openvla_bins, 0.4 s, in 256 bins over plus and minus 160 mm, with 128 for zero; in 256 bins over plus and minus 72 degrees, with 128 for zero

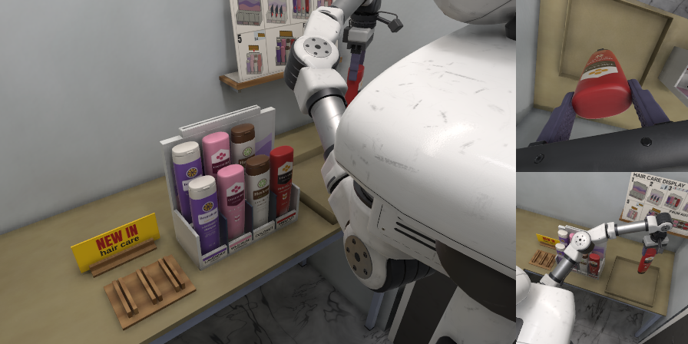R 269 -276 1009, 0 82 57, -41 52 -75, 63. Base. Camera 701, 0 -82 -57

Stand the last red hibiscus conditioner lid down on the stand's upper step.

68 151 94 128 152 144 130 128 128 128
